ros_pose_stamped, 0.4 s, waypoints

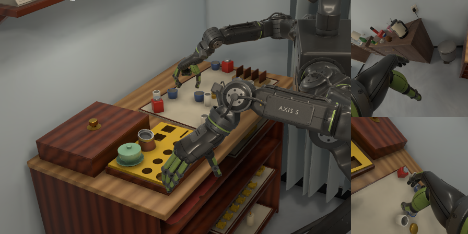R 490 -353 924, 0 0 -100, 99 -10 0, 57, tips 15 11 124, 24 83 125, 6 83 125, -10 40 66, -21 39 60. L 341 489 1097, 0 0 -100, -92 -38 0, 96, tips 15 12 123, 21 -106 124, 4 -106 125, -13 -107 122, -28 -104 102. Base. Camera 185 1368 1750, 18 -86 -49, -98 -18 -6
right_pose: {position: {x: 0.4905, y: -0.3534, z: 0.9235}, orientation: {x: 0.743, y: 0.670, z: -0.002, w: 0.002}}
right_gripper: {position: 0.0574}
right_thumb: {thumb_x: 0.0152, thumb_y: 0.0106, thumb_z: 0.1240}
right_index: {index_x: 0.0238, index_y: 0.0831, index_z: 0.1253}
right_middle: {middle_x: 0.0062, middle_y: 0.0828, middle_z: 0.1249}
right_ring: {ring_x: -0.0099, ring_y: 0.0400, ring_z: 0.0658}
right_little: {little_x: -0.0213, little_y: 0.0392, little_z: 0.0597}
left_pose: {position: {x: 0.3408, y: 0.4886, z: 1.0971}, orientation: {x: 0.832, y: -0.555, z: 0.000, w: 0.000}}
left_gripper: {position: 0.0960}
left_thumb: {thumb_x: 0.0150, thumb_y: 0.0120, thumb_z: 0.1231}
left_index: {index_x: 0.0211, index_y: -0.1057, index_z: 0.1242}
left_middle: {middle_x: 0.0040, middle_y: -0.1062, middle_z: 0.1253}
left_ring: {ring_x: -0.0125, ring_y: -0.1069, ring_z: 0.1215}
left_little: {little_x: -0.0281, little_y: -0.1044, little_z: 0.1022}
base: {forward: 0.0000, left: 0.0000, turn_left: 0.000}

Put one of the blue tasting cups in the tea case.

right_pose: {position: {x: 0.4653, y: -0.4345, z: 0.9079}, orientation: {x: 0.749, y: 0.662, z: 0.001, w: 0.005}}
right_gripper: {position: 0.0579}
right_thumb: {thumb_x: 0.0153, thumb_y: 0.0104, thumb_z: 0.1240}
right_index: {index_x: 0.0238, index_y: 0.0833, index_z: 0.1253}
right_middle: {middle_x: 0.0062, middle_y: 0.0829, middle_z: 0.1249}
right_ring: {ring_x: -0.0099, ring_y: 0.0400, ring_z: 0.0659}
right_little: {little_x: -0.0210, little_y: 0.0393, little_z: 0.0598}
left_pose: {position: {x: 0.3404, y: 0.4884, z: 1.0976}, orientation: {x: 0.832, y: -0.555, z: 0.000, w: 0.000}}
base: {forward: 0.0000, left: -0.0001, turn_left: 0.000}
